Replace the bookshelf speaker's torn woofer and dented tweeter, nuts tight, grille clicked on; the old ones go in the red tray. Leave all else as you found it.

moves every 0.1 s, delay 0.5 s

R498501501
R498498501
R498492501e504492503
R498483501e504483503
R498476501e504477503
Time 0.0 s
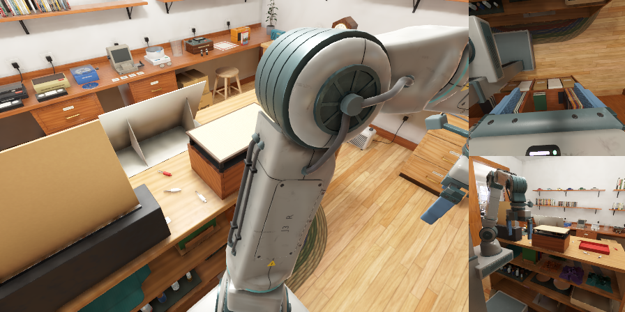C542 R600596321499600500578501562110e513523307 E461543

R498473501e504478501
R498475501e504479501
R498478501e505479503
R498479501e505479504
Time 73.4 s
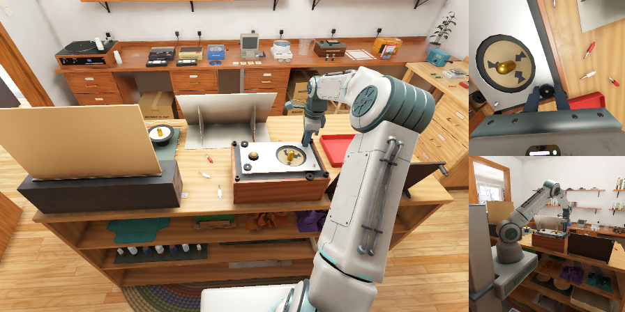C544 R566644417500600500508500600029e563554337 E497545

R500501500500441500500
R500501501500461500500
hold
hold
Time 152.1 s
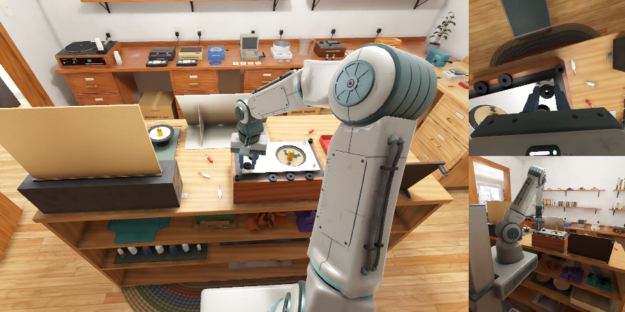C544 R508643385500600499400500502029e545536324 E497545

R500503504500501500500
R500505504
hold
hold
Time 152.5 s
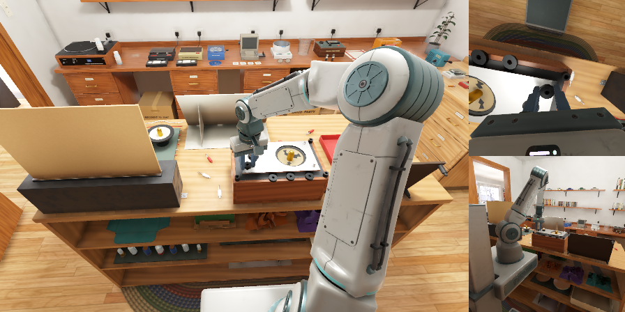C544 R508642385500600499405500468029e548537324 E497545

hold
R500503504501501500514
hold
hold
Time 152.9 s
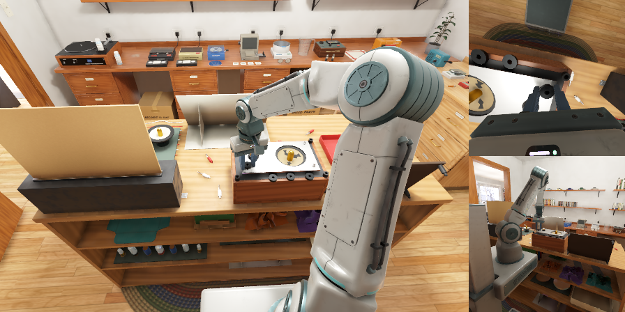C544 R508643385500600499405500468029e548538325 E497545

R500502501
R501502500500513500500
R501502501500536501500
R501502501500555501500
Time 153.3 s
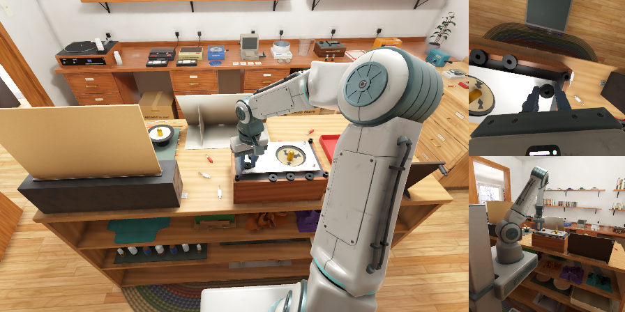C544 R508643385500600499405500468043e548538325 E497545

R501501501500562500500
R501501501499563500500
R501501502500563500500
R501501501500563500500
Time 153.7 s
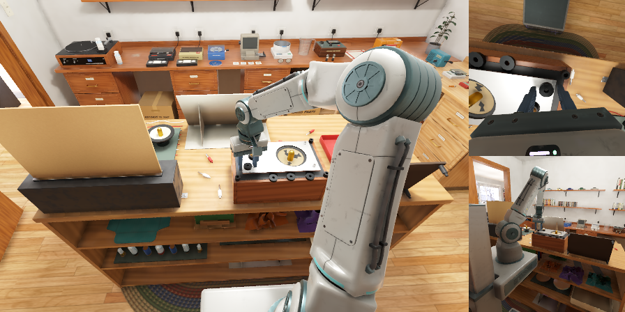C544 R508643385500600499402500479043e548538325 E497545

R501501500500563500500
R501501501500563501500
R501501502500563501500
R501502501499563500500
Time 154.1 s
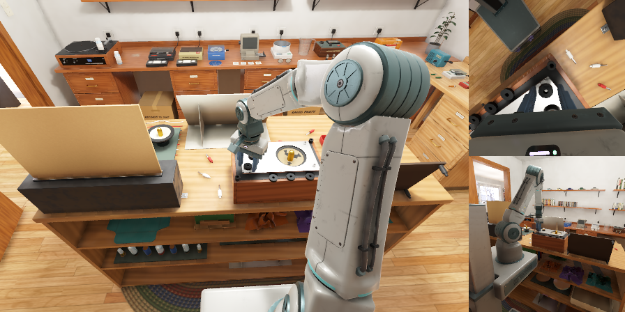C544 R508643385500600499419500559043e541535323 E497545

R501502501499563500500
R501501502499562500500
R501501501500562500500
R501501501500563500500
